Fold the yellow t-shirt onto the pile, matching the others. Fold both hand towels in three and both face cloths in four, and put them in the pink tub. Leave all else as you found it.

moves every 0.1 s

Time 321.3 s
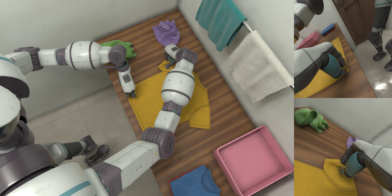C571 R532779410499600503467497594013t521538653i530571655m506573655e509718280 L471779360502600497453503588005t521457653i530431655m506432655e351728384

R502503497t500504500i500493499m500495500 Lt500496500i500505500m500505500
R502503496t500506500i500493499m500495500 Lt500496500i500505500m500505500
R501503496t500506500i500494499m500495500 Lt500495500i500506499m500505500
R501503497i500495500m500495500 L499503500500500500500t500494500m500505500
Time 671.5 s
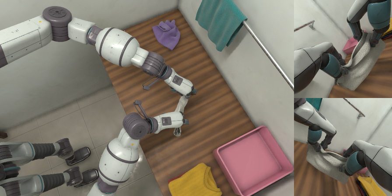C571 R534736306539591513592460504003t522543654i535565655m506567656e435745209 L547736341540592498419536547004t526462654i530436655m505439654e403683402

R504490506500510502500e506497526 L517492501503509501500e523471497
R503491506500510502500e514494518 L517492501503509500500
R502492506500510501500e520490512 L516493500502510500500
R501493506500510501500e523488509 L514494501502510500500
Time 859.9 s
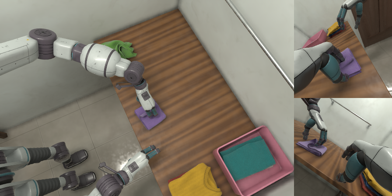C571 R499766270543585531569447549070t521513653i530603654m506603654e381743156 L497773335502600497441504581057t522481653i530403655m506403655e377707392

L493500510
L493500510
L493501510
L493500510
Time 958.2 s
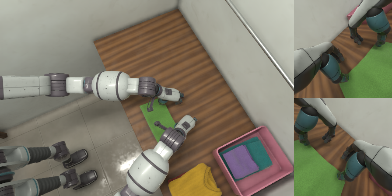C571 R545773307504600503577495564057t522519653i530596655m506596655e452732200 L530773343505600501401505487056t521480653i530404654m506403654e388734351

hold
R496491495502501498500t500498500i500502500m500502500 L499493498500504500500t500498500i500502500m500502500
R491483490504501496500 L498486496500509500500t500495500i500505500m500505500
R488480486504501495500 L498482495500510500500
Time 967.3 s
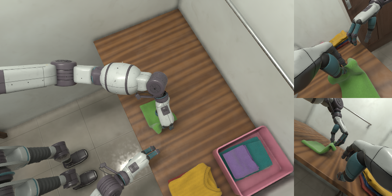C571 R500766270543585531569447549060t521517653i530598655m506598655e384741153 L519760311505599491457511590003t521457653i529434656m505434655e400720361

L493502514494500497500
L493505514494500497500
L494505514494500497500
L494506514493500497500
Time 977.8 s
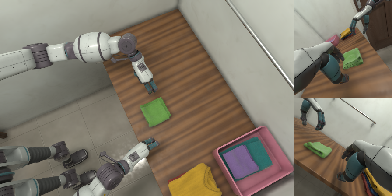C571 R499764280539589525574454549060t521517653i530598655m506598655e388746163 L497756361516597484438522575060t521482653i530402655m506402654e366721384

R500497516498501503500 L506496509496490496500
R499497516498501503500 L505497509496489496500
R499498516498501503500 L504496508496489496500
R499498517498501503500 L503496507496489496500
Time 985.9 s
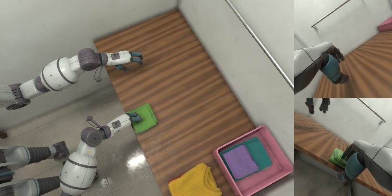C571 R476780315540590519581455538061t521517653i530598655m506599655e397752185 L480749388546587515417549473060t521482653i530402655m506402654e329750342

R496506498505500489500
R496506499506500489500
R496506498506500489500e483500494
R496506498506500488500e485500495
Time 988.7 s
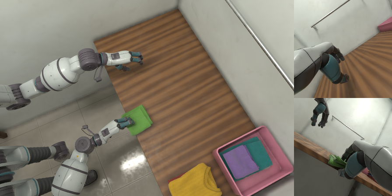C571 R472781313572561534555421526032t521531653i530581655m506585654e384752179 L480749388546587515417549473060t521482653i530402655m506402654e329750342

R498498499t500505500i500495500m500496500
R498498499t500505500i500495500m500496500
R498498499t500505500i500493500m500495500
R498498499t500505500m500495500
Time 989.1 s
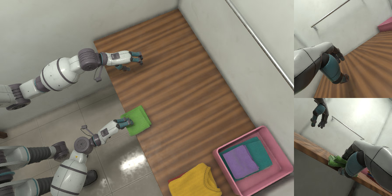C571 R471780313572561534555421526022t521535654i530575656m506579654e383752178 L480749388546587515417549473060t521482653i530402655m506402654e329750342

R498498499t500506500i500492499m500495500
Rt500507500i500491499m500495500
Rt501508499i500495499m500495500
Rt501504499i500498499m500495500
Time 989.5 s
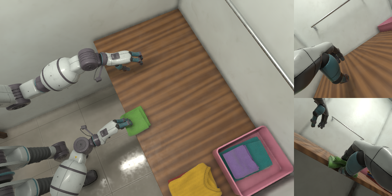C571 R471780312572561534555421526015t520537654i530571656m506575655e383751178 L480749388546587515417549473060t521482653i530402655m506402654e329750342

Rm500494500
Rm500494499
Rm500493499
Rm500493499
Rt501506499i500497499m500498499
Rt502518496i499490497m500495497
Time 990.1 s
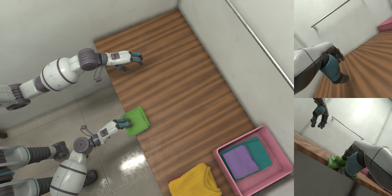C571 R471780312572561534555421526014t520536654i530572655m506569656e383751178 L480749388546587515417549473060t521482653i530402655m506402654e329750342

Rt503529490i499482493m500492495
Rt505536486i499478491m501488494
hold
Ri499479491
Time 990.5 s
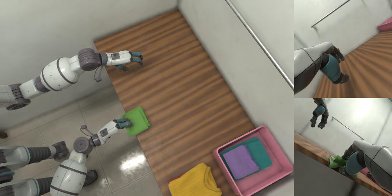C571 R471779313572561534555421526008t520542653i530569655m506570655e383751178 L480749388546587515417549473060t521482653i530402655m506402654e329750342

hold
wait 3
R500496501
R501492501
R501489501
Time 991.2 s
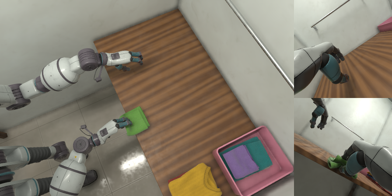C571 R471777313572561534555421526007t520542653i532569654m507570655e383751178 L480749388546587515417549473060t521482653i530402655m506402654e329750342

R501489500
R501489500m500487494
R503488501
R506486502500500502500
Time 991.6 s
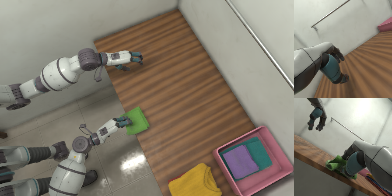C571 R472773313571562534556421526007t520542653i532569654m506570655e382751178 L480749388546587515417549473060t521482653i530402655m506402654e329750342

R509483504499500503500
R511481504498500504500
R511482504498500504500
R512482503498500504500
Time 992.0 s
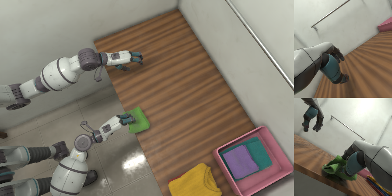C571 R475766314568566532560425528007t520542653i532568654m506570655e384752180 L480749388546587515417549473060t521482653i530402655m506402654e329750342

R512482503498500504500
R513481503498500504500
R514482503498500504500
R515483502498500505500e520500506
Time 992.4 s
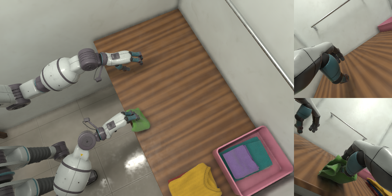C571 R481759315564571530564429530007t520542653i532568654m506570655e389753183 L480749388546587515417549473060t521482653i530402655m506402654e329750342

R515483502498500505500e522499506
R515484502498500504500e522499506
R516484501498500504500
R516485501498500504500
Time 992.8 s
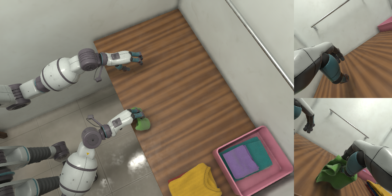C571 R488751316559576528569435532007t520542653i532568654m506569655e398752185 L480749388546587515417549473060t521482653i530402655m506402654e329750341

R517485500499500503500
R518486499499500503500
R519486497499500503500
R520485496498500503500t505533487
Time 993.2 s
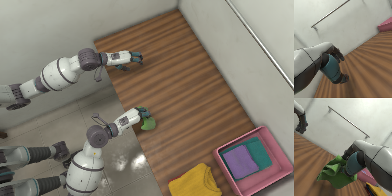C571 R495746315556579527571438533007t520541653i532568654m506569654e406751187 L480749388546587515417549473060t521482653i530402655m506402654e329750342

R520486496498500503500
R521486495499500503500i497480491e524493500
R521487494499500503500e524492498
R521487492499500503500e523492498
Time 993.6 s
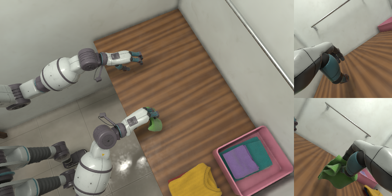C571 R504740313552581525574442535007t519541653i527568654m506569654e416748187 L480749388546587515417549473060t521482653i530402655m506402654e329750342

R521489492498500503500t506533487e522492498
R522489491e521492497
R522489490499501502500e521491496
R521491490499501503500e520491496
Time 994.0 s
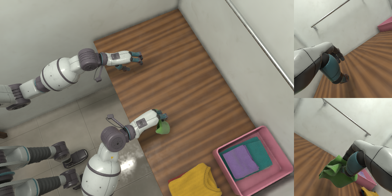C571 R512736310550583524575444536007t519541653i526568654m506569654e425745186 L480749388546587515417549473060t521482653i530402655m506402654e329750342

R521490490499500503500e519491496
R522491489499500503500
R521493489499500503500
R521492489499500502500
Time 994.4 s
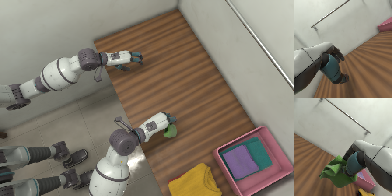C571 R521733305547585522577448536007t519541653i526568654m506569654e432741184 L480749388546587515417549473060t521482653i530402655m506402654e329750342

R520493488499500502500
R519495488499500503500
R520495488499500503500
R520496488499500502500
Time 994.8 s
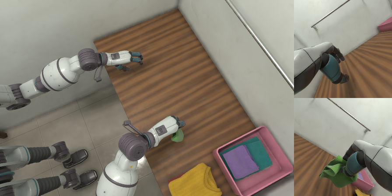C571 R530730300544587521579452537007t519541653i526568654m506568654e438737181 L480749388546587515417549473060t521482653i530402655m506402654e329750342

R518496489499500502500
R512498493
hold
R500500500
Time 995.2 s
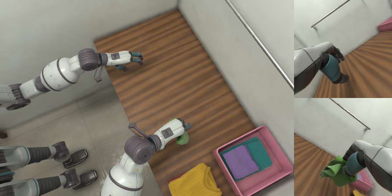C571 R534729297542588520580453538007t519541653i526568654m506568654e442735179 L480749388546587515417549473060t521482653i530402655m506402654e329750342

hold
hold
hold
hold
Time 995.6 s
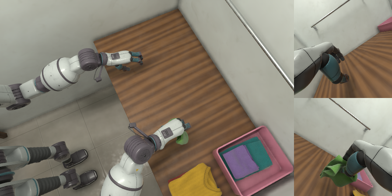C571 R534729297543588520580453538007t519541653i526568654m506568654e441735179 L480749388546587515417549473060t521482653i530402655m506402654e329750342

hold
hold
Re497502503
Re488510512
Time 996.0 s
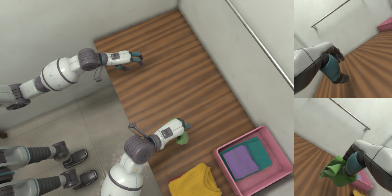C571 R534729297543588521580453538007t519541653i526568654m506568654e441735180 L480749388546587515417549473060t521482653i530402655m506402654e329750342

Re481516520
Re477519524
R500499501e477517526
Re477516527
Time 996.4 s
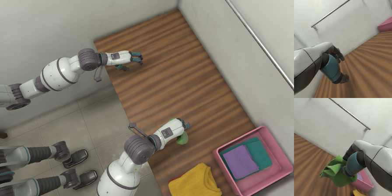C571 R534729297542588521580453538007t519541653i526568654m506568654e432742189 L480749388546587515417549473060t521482653i530402655m506402654e329750342

R500499500e477515528
Re481512524
hold
hold
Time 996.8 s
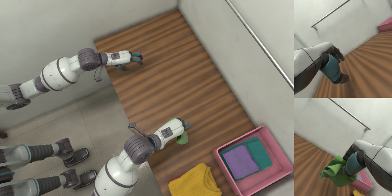C571 R534729297542588520580453538007t519541653i526568654m506568654e425747197 L479749388546587515417549473060t521482653i530402655m506402654e329750342

hold
hold
B503500500
B513501500
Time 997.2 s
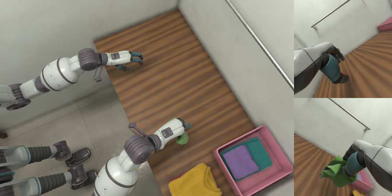C571 R534729297543588520580453538007t519541653i526568654m506568654e425747198 L480749388547587515417549473060t521482653i530402655m506402654e329750342

B528502500
B543503500
B553504500
B555504500
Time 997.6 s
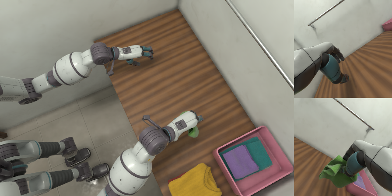C571 R551729307542588520580453538007t519541653i526568654m506568654e439747205 L496749397546587515417549473060t521482653i530402655m506402654e343750349

B550504500
B538503500
B522501500
hold
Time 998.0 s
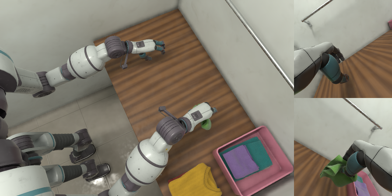C571 R564730314542589520580454538007t519541653i526568654m506568654e454747214 L510750405546588515417548472060t521482653i530402655m506402654e358750358

hold
hold
hold
hold
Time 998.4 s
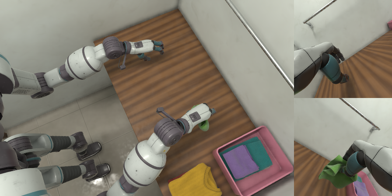C571 R562729313543588520580453538007t519541653i526568654m506568654e454747213 L508749404547587515417549473060t521482653i530402655m506402654e358750357

hold
hold
hold
hold
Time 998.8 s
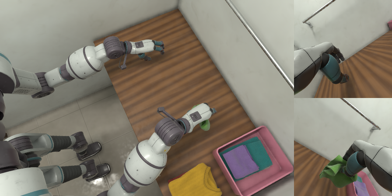C571 R563729313543588520580453538007t519541653i526568654m506568654e454747213 L508749404546587515417549473060t521482653i530402655m506402654e358750358

hold
hold
hold
hold
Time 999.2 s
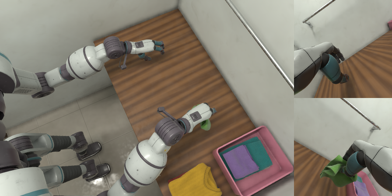C571 R563729313542588520580453538007t519541653i526568654m506568654e454747214 L508749404546587515417549473060t521482653i530402655m506402654e358750358

hold
hold
hold
hold
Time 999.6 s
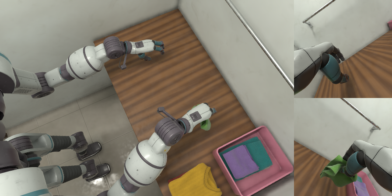C571 R563729313542588520580453538007t519541653i526568654m506568654e454747213 L508749404546587515417549473060t521482653i530402655m506402654e358750358

hold
hold
hold
hold
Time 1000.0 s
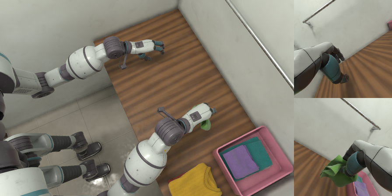C571 R563729313542588520580453538007t519541653i526568654m506568654e454747213 L508749404546587515417549473060t521482653i530402655m506402654e358750358

hold
hold
hold
hold
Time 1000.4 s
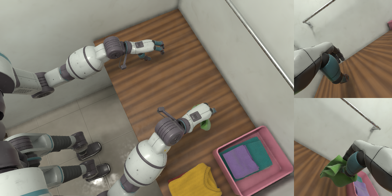C571 R563729313542588520580453538007t519541653i526568654m506568654e454747213 L508749404546587515417549473060t521482653i530402655m506402654e358750358

hold
R506497497499500502500
R511494493498500503500
R514491491498500504500
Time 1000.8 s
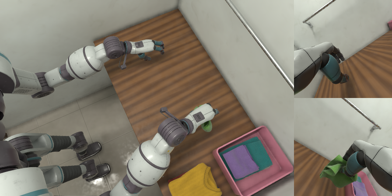C571 R565728311540590519581456539007t519541653i526567654m506568654e457745213 L508749404546587515417549473060t521482653i530402655m506402654e358750358

R514493491499500504500
R514492491498500504500
R514493490498501504500
R514492490498501504500
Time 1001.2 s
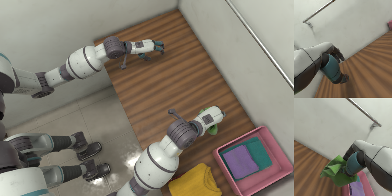C571 R571725307535592517583461539007t519540653i526567654m506568654e464742213 L508749404546587515417549473060t521482653i530402655m506402654e358750358

R514493490498500505500
R515493489498500505500
R515494488498500504500
R514494488498500504500
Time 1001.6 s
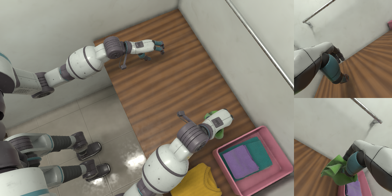C571 R576723303530594514585467540007t519540653i526567654m506568654e471738212 L508749404546587515417549473060t521482653i530402655m506402654e358750358

R515494488498500505500
R515495487497500505500
R515496487497500505500
R514497486498501505500
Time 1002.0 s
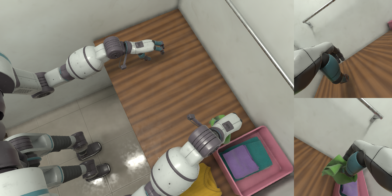C571 R582721298524597511587474541007t519540654i526567654m506568654e477734211 L508749404546587515417549473060t521482653i530402655m506402654e358750358

R515497486498501505500
R515498485497500505500
R516498484497500505500
R516498483498500505500
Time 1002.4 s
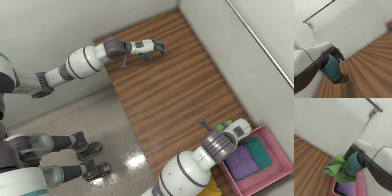C571 R589720290516598507589482542007t519540654i526567653m506567653e483729210 L508749404546587515417549473060t521482653i530402655m506402654e358750358

R516499483498500506500
R516498483497500506500
R516499483497500505500
R515498483498500505500
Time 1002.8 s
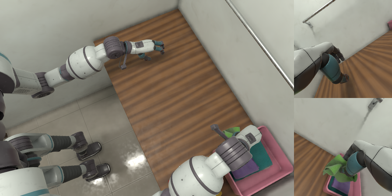C571 R595720283509600504590490543007t519540654i526567653m506567653e489724208 L508749404546587515417549473060t521482653i530402655m506402654e358750358

R515499483498501505500
R515498483497501505500m500490496
R514500483497500505500
R513499483498500505500t506535486
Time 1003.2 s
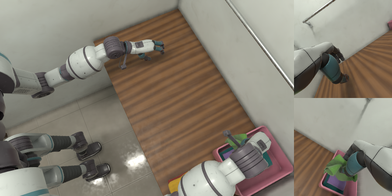C571 R601719276502600501590498543007t519540654i526567653m505567653e494719207 L508749404546587515417549473060t521482653i530402655m506402654e358750358

R512499483498500505500
R511499484497500505500
R510500484497500505500
R509501483498500505500
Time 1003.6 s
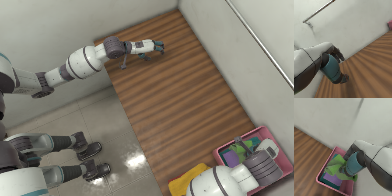C571 R605719269494600497590506543007t519539654i526566653m505567653e498714206 L508749404546587515417549473060t521482653i530402655m506402654e358750358

R509502483498500505500
R508506483497501505500
R507508484497501505500
R504510487497500505500
